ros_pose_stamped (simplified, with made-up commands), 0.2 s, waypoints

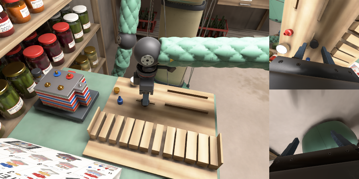R 267 -297 199, -36 34 -87, -87 -46 18, 110. L 688 29 910, 0 0 -100, 95 33 0, 52. Base. Camera 1115 158 1441, -62 -25 -74, -37 93 -1
right_pose: {position: {x: 0.2668, y: -0.2967, z: 0.1986}, orientation: {x: -0.816, y: 0.519, z: 0.250, w: 0.050}}
right_gripper: {position: 0.1100}
left_pose: {position: {x: 0.6876, y: 0.0288, z: 0.9099}, orientation: {x: -0.580, y: -0.814, z: -0.001, w: 0.000}}
left_gripper: {position: 0.0516}
base: {forward: 0.0000, left: 0.0000, turn_left: 0.000}

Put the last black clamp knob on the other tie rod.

right_pose: {position: {x: 0.2669, y: -0.2967, z: 0.1985}, orientation: {x: -0.816, y: 0.519, z: 0.250, w: 0.050}}
left_pose: {position: {x: 0.6874, y: 0.0283, z: 0.8929}, orientation: {x: -0.580, y: -0.814, z: -0.001, w: 0.000}}
